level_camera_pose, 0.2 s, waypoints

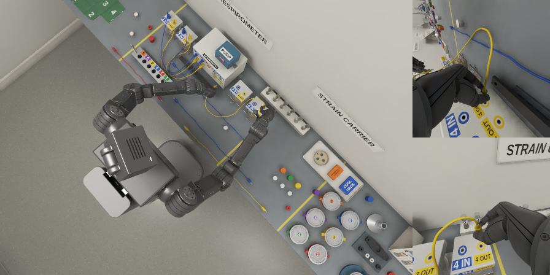R 312 1242 340, -15 73 67, 97 0 23, 3, tips 13 29 104, 13 51 105, 5 38 53, -9 36 47, -18 35 43. L 40 1366 486, 40 65 65, -67 -28 69, 3, tips 13 -28 105, 13 -50 106, 6 -38 53, -9 -36 47, -19 -35 43. Base. Camera 1428, 0 99 14, 100 0 0
R578810335485573567597500523003t500500500i500500500m500500500r500500500l500500500 L510842372540565565433472569003t500500500i500500500m500500500r500500500l500500500 B500500500

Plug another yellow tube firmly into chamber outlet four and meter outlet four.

R578819335483571568598502522000t501511496i501490497m500500501 L512844374543564564435472571000t501486496i502513496
